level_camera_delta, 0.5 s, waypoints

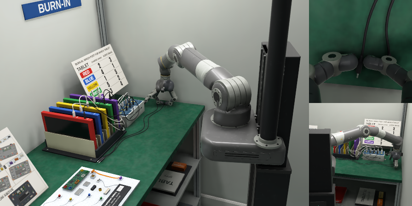R 13 849 1839, -7 100 4, -97 -8 24, 8, tips 0 -16 158, 30 125 157, 0 14 160, -30 125 157. Base. Camera 854, -2 41 91, 100 6 0

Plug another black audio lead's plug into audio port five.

R500501504498513497501t500499500m500501500r500499501 B500500500
